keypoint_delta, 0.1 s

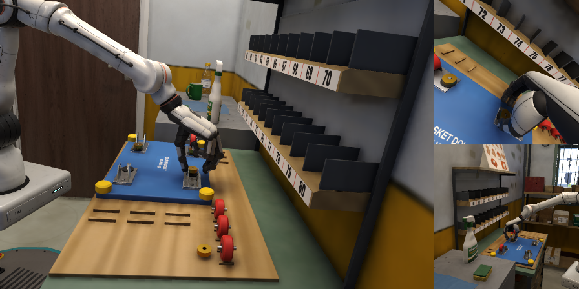R -20 359 867, 4 100 0, 100 -4 8, 41, tips 16 32 177, 34 95 178, 9 94 178, -14 57 94, -30 55 85. Base. Camera 423, 4 31 95, 99 -12 0

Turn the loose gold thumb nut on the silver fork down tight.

R531501511504499500493500499t507505500i500500500r500500499l500500500 B500500500
